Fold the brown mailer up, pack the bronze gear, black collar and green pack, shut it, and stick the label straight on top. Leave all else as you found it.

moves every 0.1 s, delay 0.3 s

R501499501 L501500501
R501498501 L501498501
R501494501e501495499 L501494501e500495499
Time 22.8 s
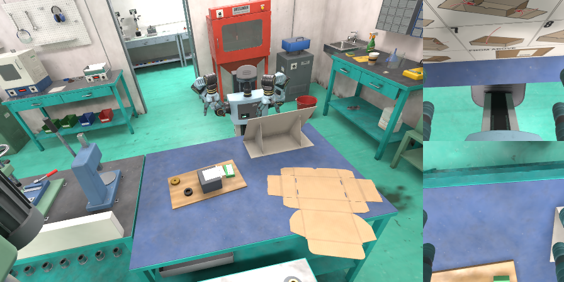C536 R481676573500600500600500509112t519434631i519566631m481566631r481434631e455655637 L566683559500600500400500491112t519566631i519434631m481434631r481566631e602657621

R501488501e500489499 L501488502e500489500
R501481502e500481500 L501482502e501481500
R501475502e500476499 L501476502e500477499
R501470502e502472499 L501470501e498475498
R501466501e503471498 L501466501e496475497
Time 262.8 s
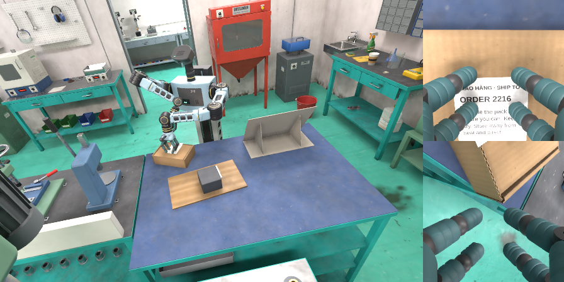C536 R394705573456577453446436446018t518483631i519517631m481517631r481483631e358617611 L404713529494598483406500533029t518523631i519478631m481478631r481522631e483662548

L501496501
L501491503
L503489511
L506490520
L508496525
L508501524
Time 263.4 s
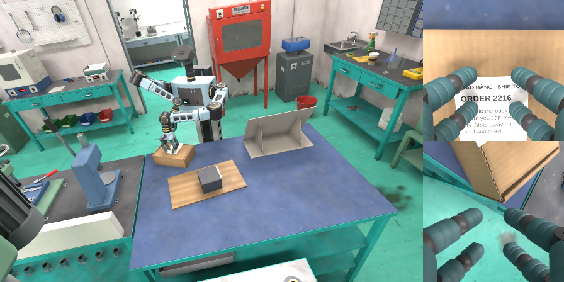C536 R394705573456577453446436445018t518483631i519517631m481517631r481483631e358617611 L404713529495598484406500533029t518523631i519478631m481477631r481523631e483661548

L506508517
L503512509
L501511503
L500507501
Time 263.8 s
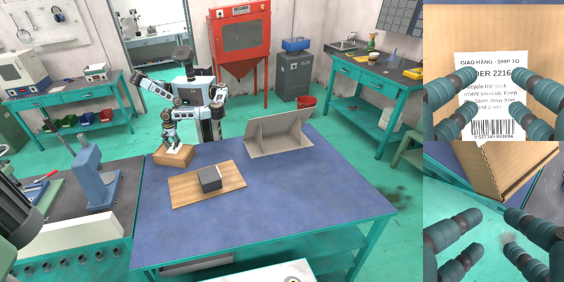C536 R394705573456577453446436445018t518483631i519517631m481517631r481483631e358617611 L407711536494598483406500533029t518523631i519478631m481477632r481523632e486661548

hold
hold
Lm500500499
L501502501r500501500
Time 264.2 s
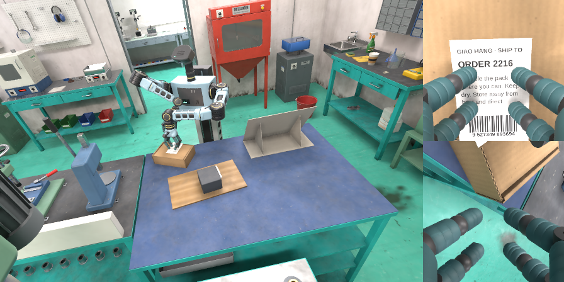C536 R394705573456577453446436446018t518483631i519517631m481517631r481483631e358617611 L407713538495598483406500533029t518523631i519478631m481477632r481522631e487662548

L501495501
L502486501t500503500i500496500m500497500r500505500
L507468502
L516455504r500503500
L533455506
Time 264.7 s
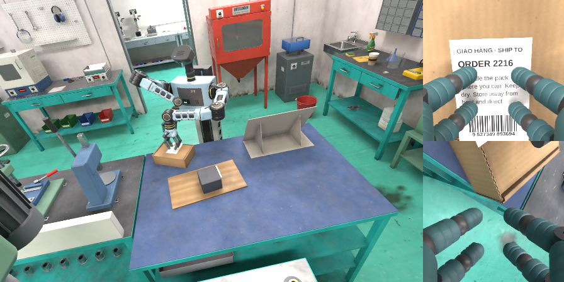C536 R394705573456577453446436445018t518483631i519517631m481517631r481483631e358617611 L407713538495599484406500533029t518523631i519478631m481477631r481523631e487662548

L549463508
L560471508
L564475509
L565476509
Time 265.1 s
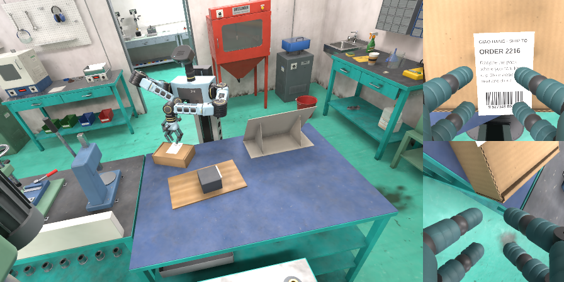C536 R394705573456577453446436446018t518483631i519517631m481517631r481483631e358617611 L414700539494598483406500533035t518526631i519474631m481474631r481526631e491657547

L563477510e557491516
L554480509e547494516
L542484507e537494515
L525490505e520498509
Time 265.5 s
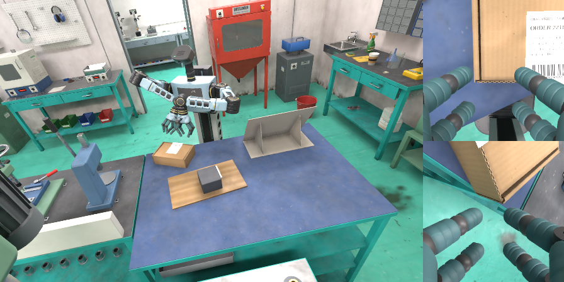C536 R394705573456577453446436445018t518483631i519517631m481517631r481483631e358617611 L435692541493598483406500533036t518526631i519474631m481474631r481526631e510654548

hold
hold
hold
L500500501
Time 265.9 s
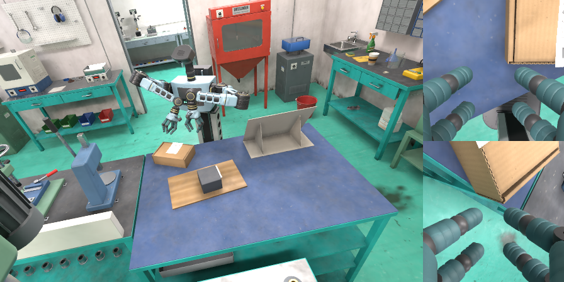C536 R394705573456577453446436445018t518483631i519517631m481517631r481483631e358617611 L448687542494598483406500533036t518526631i519474631m481474631r481526631e525653553

hold
hold
hold
R499500502
hold
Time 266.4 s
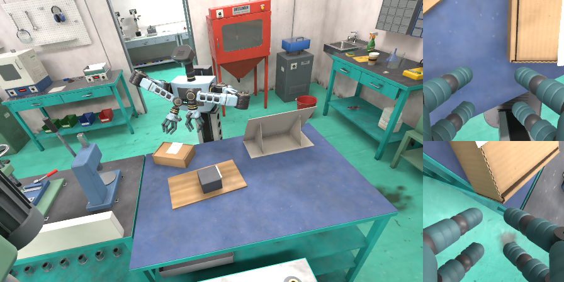C536 R394705573456577453446436445018t518483631i519517631m481517631r481483631e358617611 L448687542495598483406500533036t518526631i519474631m481474631r481526631e525652553

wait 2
R516501488502489499500t500498500i500502500m500502500r500498500 L484507486t500495500i500505500m500505500r500495500
R532503474504478498500 L469515471
R544505462505469498500t500499500m500501500r500499500 L456522458t500495500i500505500r500495500
R545508459505467497500 L451525454i500504499r500497499
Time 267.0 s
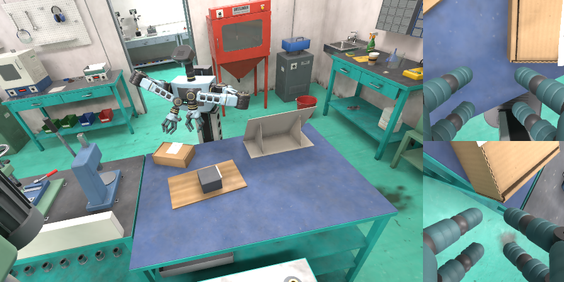C536 R394705573456577453446436445018t518483631i519517631m481517631r481483631e358617611 L449687542495598483406500533036t518526631i519474631m481474631r481526631e525653553

R538519464505472497500 L450525454t500493498i500511497m500510497r500489497
R528530472503479498500 L453527457t500498499i500504499m500504499r500496499
R515529482501487498500 L462537465t500494499i500509498m500509498r500491498
R506520489500493499500 L473546475t500503501i500496501m500496501r500504501
